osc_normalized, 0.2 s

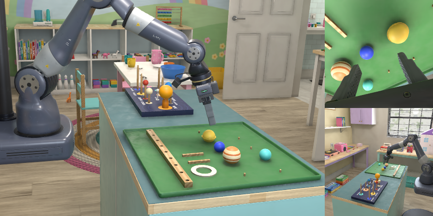R 603 -205 111, 28 -9 -96, 30 95 0, 66. Base. Camera 104 -1400 523, 26 92 -29, 97 -26 3

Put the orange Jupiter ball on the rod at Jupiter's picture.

[0.045, -0.280, -0.029, 0.007, 0.004, -0.146, -0.25, 0.000, 0.000, 0.000]
